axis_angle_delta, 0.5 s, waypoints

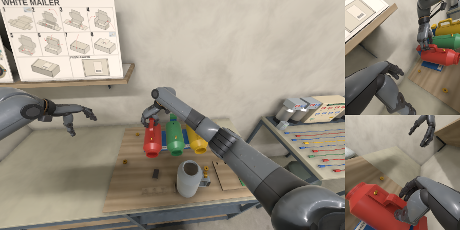R 634 78 215, -1 -1 -100, 0 100 -1, 33, tips 17 22 123, 26 71 125, 6 71 124, -13 42 61. L 539 364 337, 0 0 -100, -91 42 0, 87, tips 17 5 123, 28 -98 125, 6 -99 125, -17 -99 121. Base. Head -5 41. Camera 134 -7 723, 75 -6 -66, -9 -100 0

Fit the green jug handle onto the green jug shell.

right position: 0.0 0.1 1.8; rotation: 0.98 0.07 0.18 0.4; gripper: 3.3; thumb: 0.0 0.0 0.0; index: 0.0 0.0 0.0; middle: 0.0 0.0 0.0; ring: 0.0 -0.1 0.5
left position: 0.0 0.0 0.0; gripper: 8.7; thumb: 0.0 0.1 0.1; index: 0.0 -0.1 0.0; middle: 0.0 0.0 0.0; ring: 0.0 0.0 0.0
base: 0.0 0.0 0.0
head: 0.1 0.0
